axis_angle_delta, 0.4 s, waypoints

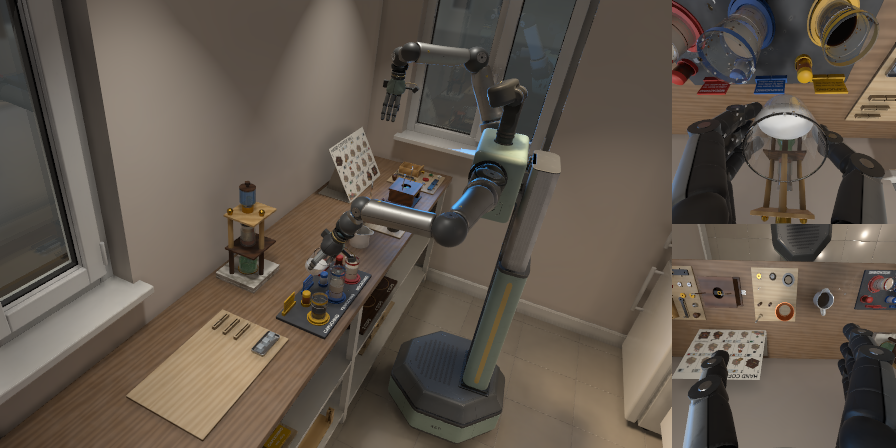R 525 -193 562, 0 0 -100, 0 100 0, 126, tips 0 -75 145, 23 74 147, 0 74 147, -23 74 147. L 555 488 201, 46 -11 -88, 22 98 -1, 65, tips 0 43 145, 23 -32 146, 0 -40 147, -23 -32 146. Base. Camera 80 1793 1198, 27 -81 -52, -93 -36 9

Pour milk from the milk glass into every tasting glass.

right position: 0.0 0.0 0.0
left position: 0.8 6.9 -3.2; rotation: 0.06 -0.03 1.00 10.6; gripper: 5.0; thumb: 0.0 -2.1 -0.4; index: 0.0 1.1 -0.2; middle: 0.0 1.4 -0.2; ring: 0.0 0.9 -0.2
base: 0.0 0.0 0.0
